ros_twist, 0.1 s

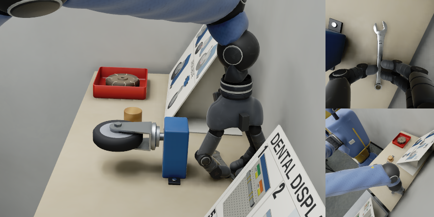R 835 -145 5, 6 2 -100, 97 25 6, 5, tips 0 -16 159, 15 12 161, -15 12 161. Base. Camera 655 -967 494, 4 92 -39, 100 -2 4

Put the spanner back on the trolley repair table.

twist: {linear: {x: 0.000, y: 0.000, z: 0.000}, angular: {x: 0.00, y: 0.00, z: 0.00}}
gripper: {position: 0.000}
thumb: {thumb_x: 0.000, thumb_y: -0.034, thumb_z: 0.022}
index: {index_x: 0.000, index_y: 0.029, index_z: 0.017}
middle: {middle_x: 0.000, middle_y: 0.037, middle_z: 0.022}
cmd_vel: {linear: {x: 0.000, y: 0.000}, angular: {z: 0.00}}
